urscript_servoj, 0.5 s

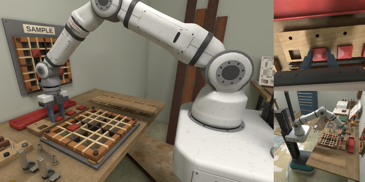R joints -4 57 77 0 47 12, 706 45 33, -1 0 -100, -14 -99 0, 37. Torso joints 530. Base. Camera 163 481 361, 31 -90 -31, -94 -33 1
servoj([-0.0680, 0.9872, 1.3402, 0.0057, 0.8260, 0.2068])
rq_move(170)
set_torso([0.530])
set_base([0.000, 0.000, 0.0000])

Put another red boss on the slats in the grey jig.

servoj([-0.0791, 0.8766, 1.4426, 0.0055, 0.8337, 0.2180])
rq_move(255)
set_base([0.000, 0.000, 0.0004])
